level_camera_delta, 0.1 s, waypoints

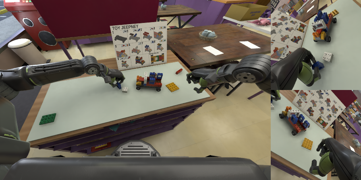R 297 365 306, 1 100 0, -26 0 96, 19, tips 17 23 106, 17 71 107, 6 44 74, -10 40 66, -21 39 60. L -110 443 388, 0 100 -1, -75 -1 -66, 4, tips 18 -32 106, 18 -59 107, 7 -44 72, -10 -40 64, -21 -39 57. Base. Head 0 52. Camera 478, 0 79 61, 100 0 0

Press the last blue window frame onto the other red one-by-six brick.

R500500499500501500501t500500500i500501500m500500500r500501500l500500500 L500467500500501499496t500494498i501506498m500500498r500500498l501500497 B500500500 E499499
